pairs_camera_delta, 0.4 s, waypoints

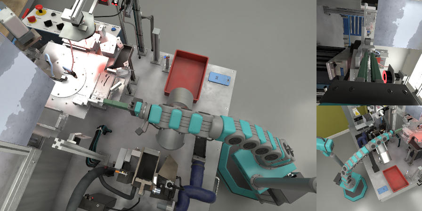R -199 -13 867, -97 -23 7, 1 -30 -95, 7. Camera 1215, 0 -30 -95

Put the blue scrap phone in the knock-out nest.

position x=+0 y=+0 z=+0 rotation rx=+0.1 ry=+0.6 rz=-0.2 grip=+15
